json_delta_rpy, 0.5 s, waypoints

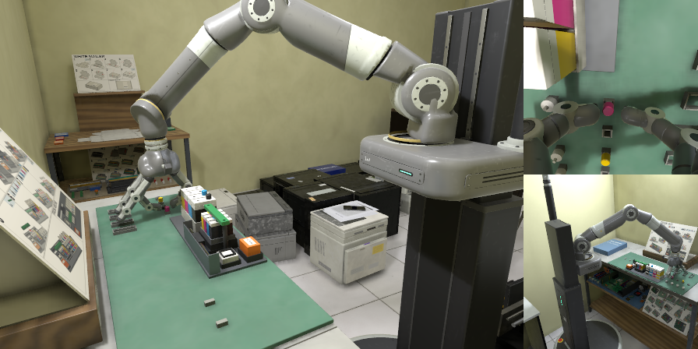R 609 -359 27, -4 -1 -100, 99 14 -4, 24, tips 0 -25 158, 30 125 157, 0 22 160, -30 124 157. Camera 650 628 394, -31 -91 -28, -94 33 -3

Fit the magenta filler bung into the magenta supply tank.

{"arm": {"position": {"x": -0.1, "y": -0.1, "z": 0.2}, "grip": 0.06, "thumb": {"thumb_x": 0.0, "thumb_y": 7.0, "thumb_z": 0.0}, "index": {"index_x": 0.0, "index_y": 0.9, "index_z": -0.3}, "middle": {"middle_x": 0.0, "middle_y": -8.5, "middle_z": 0.8}, "ring": {"ring_x": 0.0, "ring_y": -0.4, "ring_z": 0.2}}}
